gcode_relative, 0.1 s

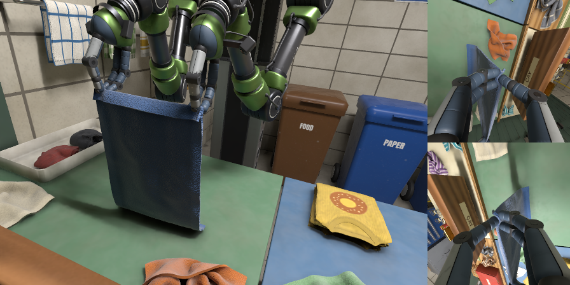R 622 -122 1147, 33 -4 -94, -94 11 -33, 0, tips 0 -8 146, 12 8 147, -12 8 147. L 621 91 1147, 34 4 -94, 94 10 34, 0, tips 0 8 143, 12 -8 145, -12 -8 145. Base. Camera 1011 264 1273, -86 -29 -43, -36 93 8

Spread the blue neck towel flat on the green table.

T1 G91 G1 X1.2 Y0.0 Z4.1 A-0.1 B-0.7 C-0.2 S0.0
T2 G91 G1 X0.2 Y0.1 Z4.9 A0.1 B-0.2 C-0.3 S0.3
